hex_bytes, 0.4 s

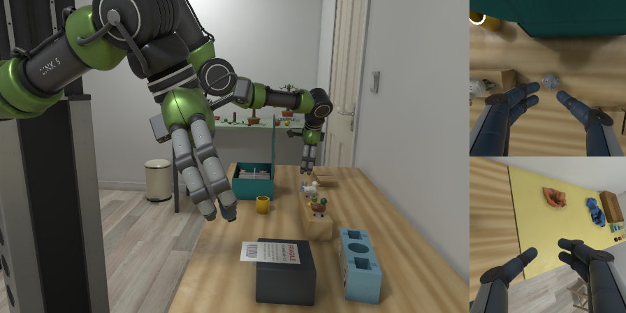R -12 139 342, 37 75 -54, -19 -51 -84, 32, tips 0 -25 146, 12 24 146, -12 24 147. L 249 318 1111, -12 99 -8, 17 10 98, 26, tips 0 22 146, 12 -21 147, -12 -21 147. Base. Camera 423, 0 24 97, 100 -1 0

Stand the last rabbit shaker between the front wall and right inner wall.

800800800800800800C018008008008008008008008008007FB80C864800800800CB8800800800800800800800800800800800800
